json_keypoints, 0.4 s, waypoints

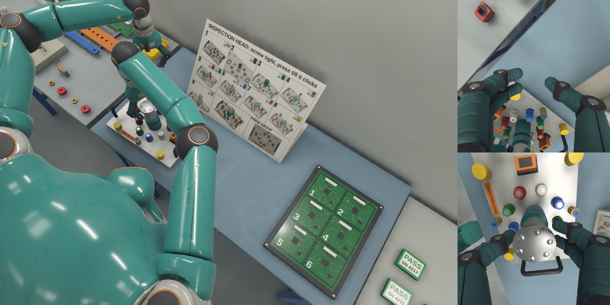R 371 232 114, 0 0 -100, 100 -5 0, 49, tips 0 -33 145, 12 33 146, -12 32 146. L 526 353 104, 1 0 -100, 70 -71 1, 30, tips 0 24 145, 12 -23 146, -12 -23 146. Base. Camera 99 -273 897, 36 24 -90, 60 -80 2
{"right": {"points": [371.1, 231.8, 233.6, 336.6, 233.1, 113.6, 405.2, 230.0, 113.5], "thumb": [0.0, -33.2, 144.7], "index": [11.5, 33.1, 146.3], "middle": [-11.5, 32.0, 146.2]}, "left": {"points": [525.4, 353.6, 224.0, 543.9, 335.4, 104.3, 508.9, 371.0, 103.8], "thumb": [0.0, 24.1, 145.0], "index": [11.5, -22.8, 146.3], "middle": [-11.5, -23.0, 146.2]}, "base": [0.0, 0.0, 0.000]}

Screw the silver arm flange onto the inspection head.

{"right": {"points": [371.2, 230.4, 232.9, 349.6, 203.7, 112.9, 392.3, 256.9, 112.8], "thumb": [0.0, -33.5, 144.8], "index": [11.5, 32.9, 146.3]}, "left": {"points": [526.3, 353.1, 223.6, 543.1, 335.1, 103.6, 508.3, 370.7, 103.7], "thumb": [0.0, 23.4, 145.0], "index": [11.5, -22.5, 146.2], "middle": [-11.5, -22.3, 146.1]}}
